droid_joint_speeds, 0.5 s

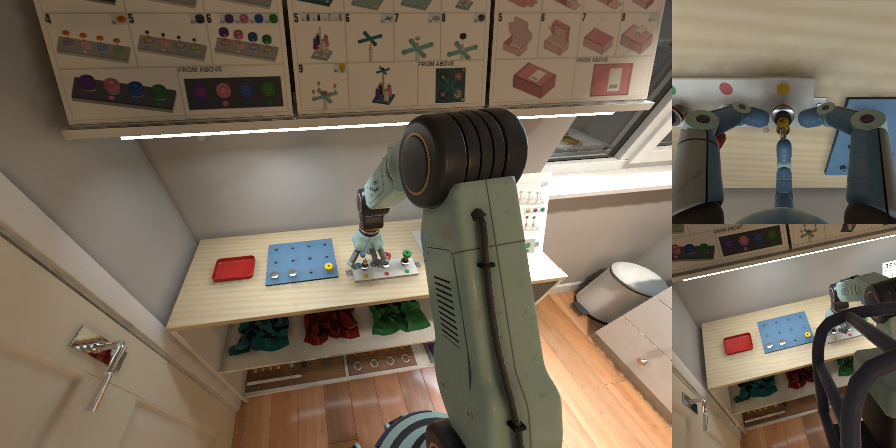R joints 14 28 106 3 39 -60, 459 -120 47, 0 0 -100, 73 69 1, 36, tips 0 -26 133, 22 12 132, -22 13 133. Torso joints 288. Base. Head -25 42. Camera 48 175 666, 67 -31 -67, -42 -91 0

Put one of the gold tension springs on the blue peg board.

[0.00, 0.00, 0.00, 0.00, 0.00, 0.00, 0.83, 0.000, 0.011, 0.000, -0.011, -0.006, 0.000, 0.012, -0.008, 0.000, 0.000, 0.000, 0.000, 0.000, 0.00, 0.00]
